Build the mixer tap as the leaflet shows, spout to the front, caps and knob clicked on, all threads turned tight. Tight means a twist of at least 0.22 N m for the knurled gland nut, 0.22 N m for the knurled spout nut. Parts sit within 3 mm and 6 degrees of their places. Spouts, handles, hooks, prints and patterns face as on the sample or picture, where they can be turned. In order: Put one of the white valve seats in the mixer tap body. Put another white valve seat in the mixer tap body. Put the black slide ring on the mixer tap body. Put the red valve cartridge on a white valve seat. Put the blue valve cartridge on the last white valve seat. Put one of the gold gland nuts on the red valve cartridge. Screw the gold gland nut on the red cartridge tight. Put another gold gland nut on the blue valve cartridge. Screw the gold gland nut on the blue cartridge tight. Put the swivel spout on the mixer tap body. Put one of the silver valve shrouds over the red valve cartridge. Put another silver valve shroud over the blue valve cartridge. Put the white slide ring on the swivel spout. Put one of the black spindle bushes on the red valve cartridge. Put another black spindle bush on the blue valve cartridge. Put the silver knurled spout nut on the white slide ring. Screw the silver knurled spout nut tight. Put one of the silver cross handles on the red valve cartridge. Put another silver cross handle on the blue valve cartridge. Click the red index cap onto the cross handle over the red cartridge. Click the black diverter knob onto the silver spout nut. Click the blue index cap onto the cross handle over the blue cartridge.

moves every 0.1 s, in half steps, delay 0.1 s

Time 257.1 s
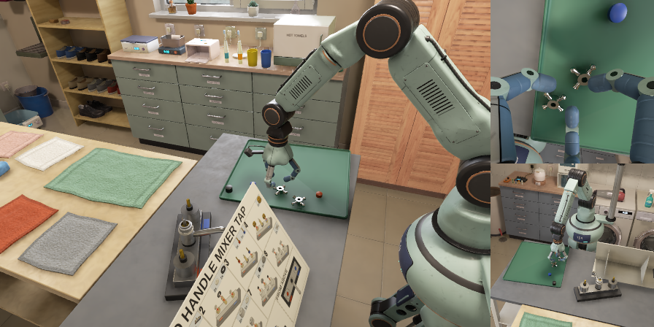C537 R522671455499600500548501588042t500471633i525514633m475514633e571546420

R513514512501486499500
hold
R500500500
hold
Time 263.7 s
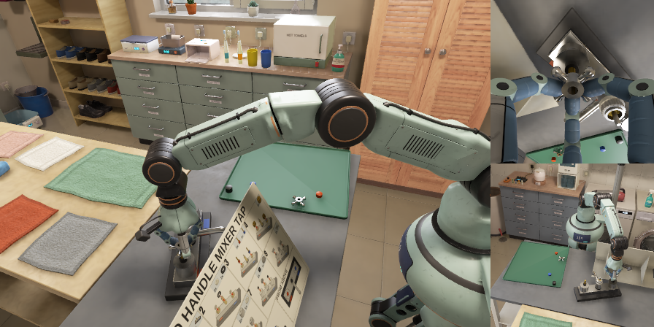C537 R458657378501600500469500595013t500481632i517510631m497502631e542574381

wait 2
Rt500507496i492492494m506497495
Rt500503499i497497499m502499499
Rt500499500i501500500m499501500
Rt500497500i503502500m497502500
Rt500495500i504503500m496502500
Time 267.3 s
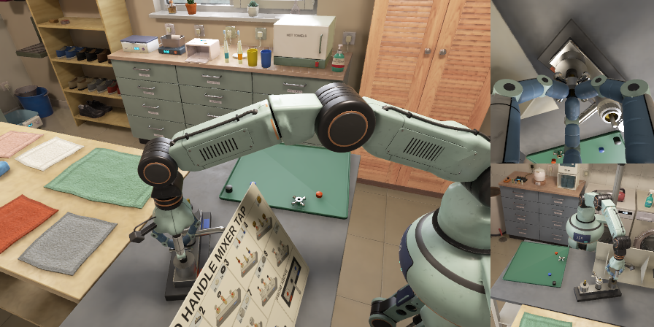C537 R456655375499600500469500595010t500487631i511506631m489506631e541575380

R500538500m497502502
R500528500t500497503i504502503
Ri504503503m496502503
hold
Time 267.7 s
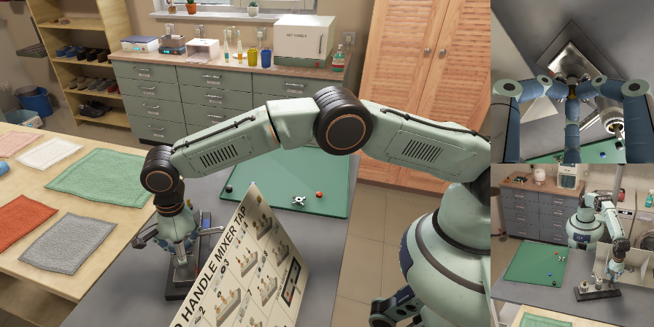C537 R456659375499600500469500595011t500486631i511506631m489507631e540577380

Rt500496504i504503504m496502504
Rt500489504i511506504m490506504
R499508501t500483503i516510503m484509503
R500500500t500481503i517510503m483510503
R500480500t500492501i508505501m491505501
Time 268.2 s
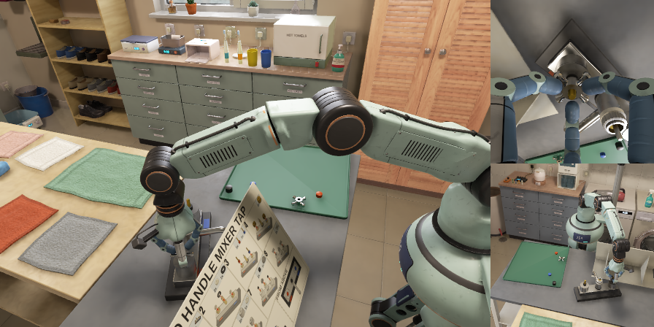C537 R456659375500600500469500595033t500476633i521513633m479512634e540577380

R503464506500498500500t500497500i503501500m501499499
R516462528500496500500t500504499i497498499m505497499
R532470554500494500500t500505499i496497499
R549484577500492500500t500504499m502499499
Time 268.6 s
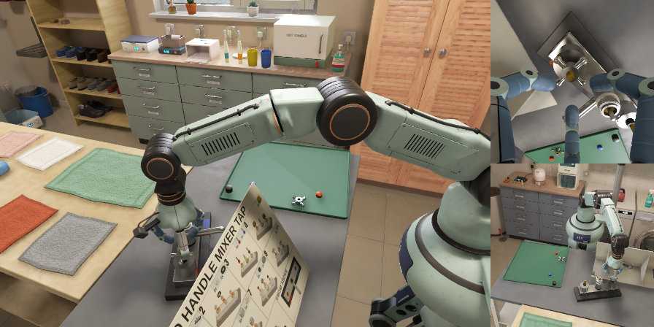C537 R460652381500600500466500594039t500472633i525514633m477513633e544569383

R562496589500490500500i497498499
R571506594500488500500
R574514594500488500500
R575518590501488499500
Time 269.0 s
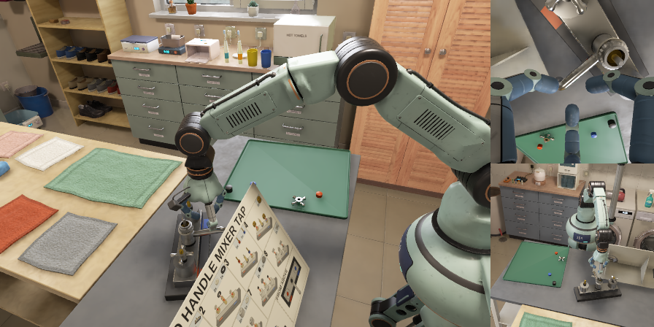C537 R475653401499600500458500591035t500474633i522513633m478513633e554555393

R579520588501486499500
R582522582501486499500
R586524578501486499500
R589526575501486499500
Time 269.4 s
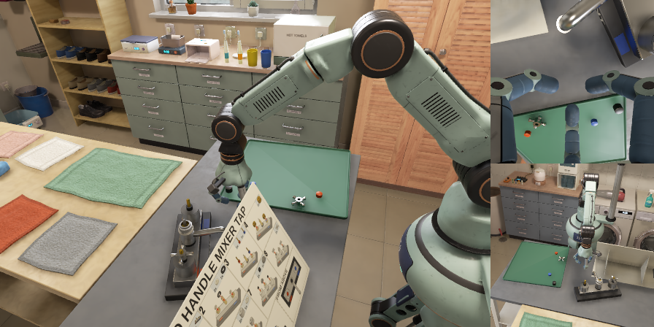C537 R491657417500600500450500587035t500474633i522512632m478513633e561548399

R588528572500486500500
R591530569500486500500
R595530565501486499500
R596532560501486499500
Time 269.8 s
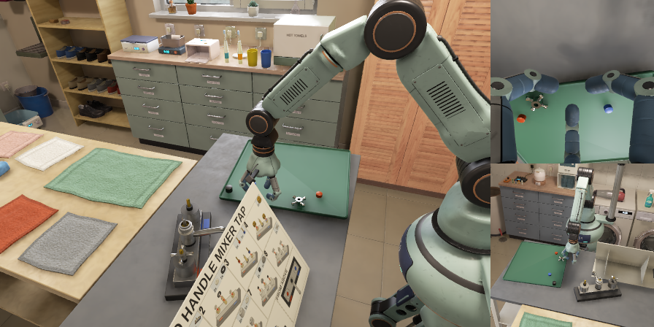C537 R511664432499600499441500580035t500474633i522512632m478513633e569543407

R596534555501488499500
R589534548501488499500
R577530540501488499500
R554526527501490499500
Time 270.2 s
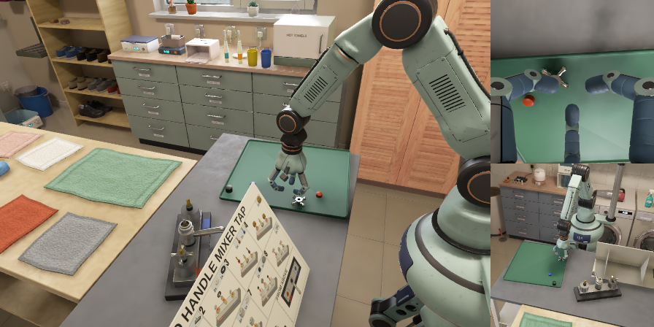C537 R533672444499600500432500573035t500474633i522512632m478513633e577540415

R533520517501492499500
R516512506
hold
hold
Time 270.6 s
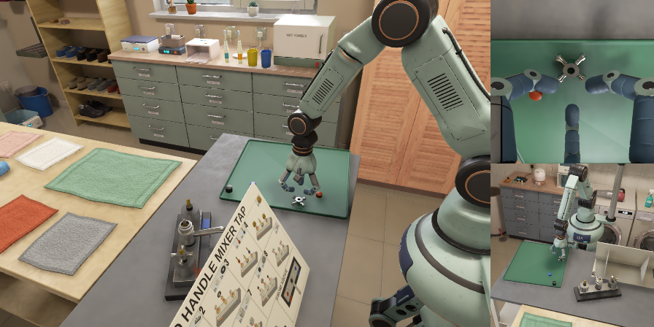C537 R538674446500600500429500571035t500474633i522512632m478513633e577540417

hold
R500516500
R500532500
R500542500
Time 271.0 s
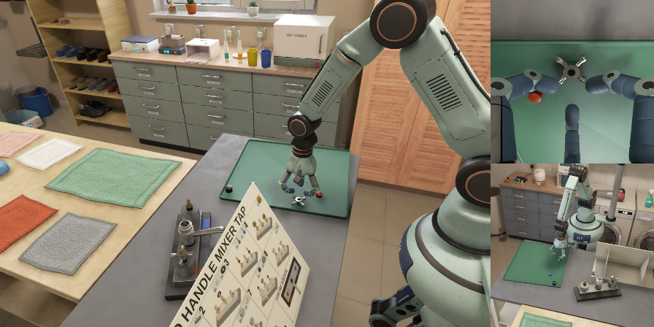C537 R538678446500600500430500571035t500474633i522512632m478513633e575542418

R500546500
R503538500
R500524500
R500510500
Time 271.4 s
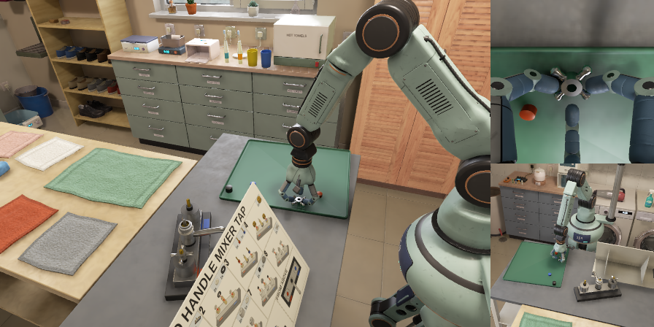C537 R538685446500600500430500571035t500474633i522512632m478513633e572547421

hold
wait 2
Rt500504500i496498500m504498500
hold
Rt500504500i496498500m504498500
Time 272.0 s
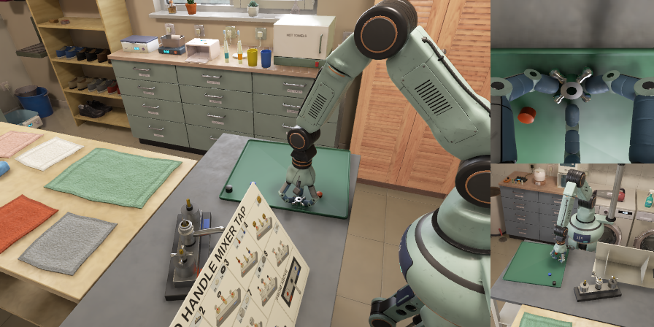C537 R538686446500600500430500571032t500476633i520512633m479512633e571547421

Rt500503500i496498500m504497500
Rt500503500i496498500m504497500
Rt500498500i501500500m504498500
Ri501500500m505498500
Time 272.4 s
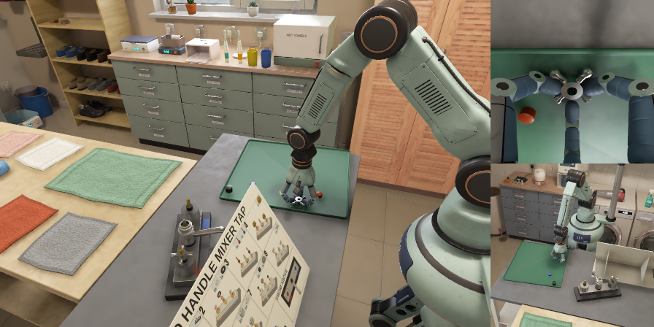C537 R538686446500600500430500571024t500479633i517511633m484509633e571547421

Rm504498500
Rm504497500
Rm504497500
Rm504497500
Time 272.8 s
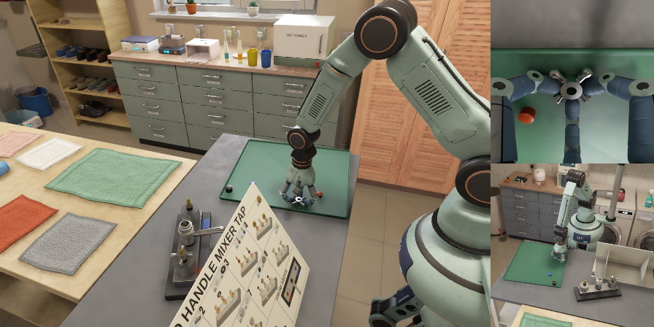C537 R538686446500600500430500571023t500476633i518511633m488507633e571547421

Rm505498500
Rm505498500
Rm505498500
Rt500505499i496497498m503498498
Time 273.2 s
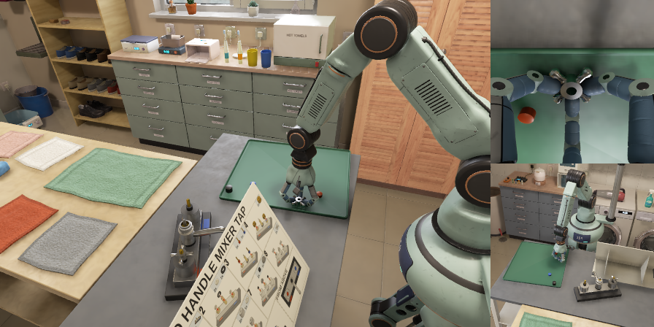C537 R538686446500600500430500571019t500476633i518511633m494504633e571547421

Rt500509496i491494494m507496493
Rt500512494i486492491m510494489
Ri487492491m510494490
R496490499500498500500m509494492
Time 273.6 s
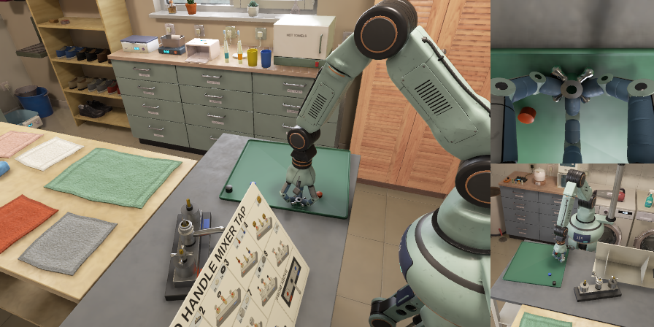C537 R538686446500600500430500571013t500480632i515511632m496503631e571547421

R490474496i490491492
R468460490500490500500
R437450480500480500500
R411446473500474500500
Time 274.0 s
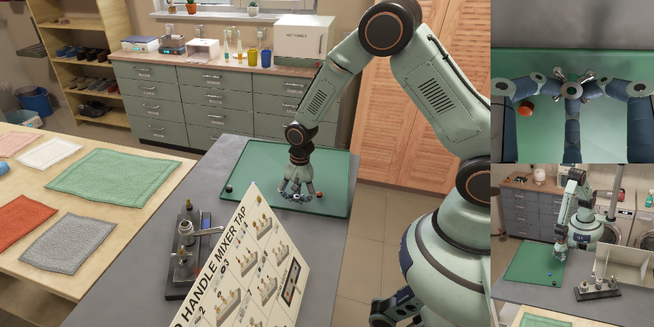C537 R533680445500600500426500567013t500480632i514511631m496502631e572545417

R398446470500468500500
R394450468500464500500
R392450467499462501500
R392452467499462501500
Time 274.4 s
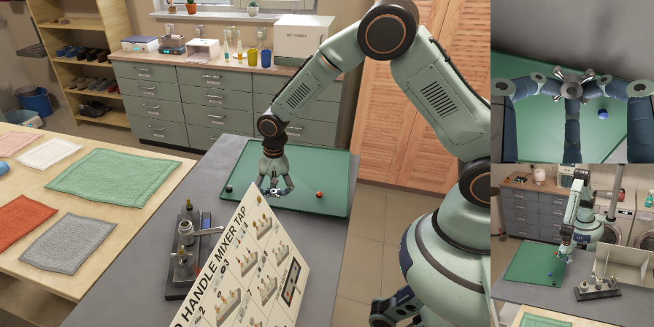C537 R510668439500600501411500546013t500480632i514511631m496502631e566546411

R389456467499460501500
R388458466500458500500t500510494i490490492m509495492
R388458466500458500500
R389460467499460501500
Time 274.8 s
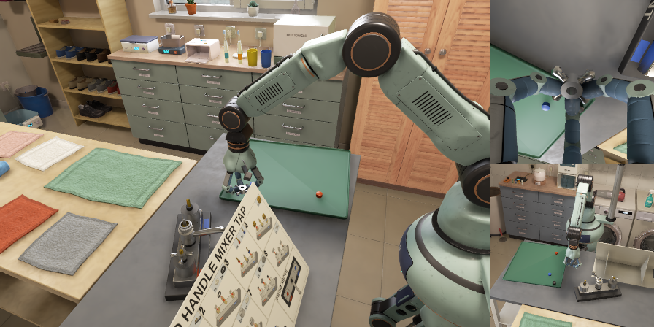C537 R486658432501600500401501517013t500480632i514511631m496503631e556556407

R388460469500462503500
R395464470500464503500
R411472473500468503500
R427482479500472503500i491489492
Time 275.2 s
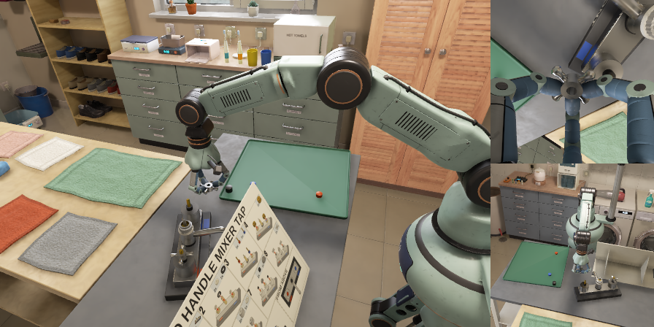C537 R463650425501600500401501489013t500480632i514511631m496503631e544574404

R444490484500474506500
R461498489500478508500
R481498497502488507500
R494500500
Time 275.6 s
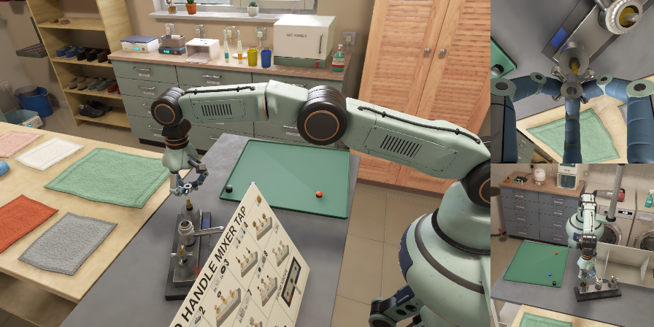C537 R453648422498600500404498472013t500480632i514510631m496503631e539586403

hold
hold
Rt500510493i491489492m509496493
hold
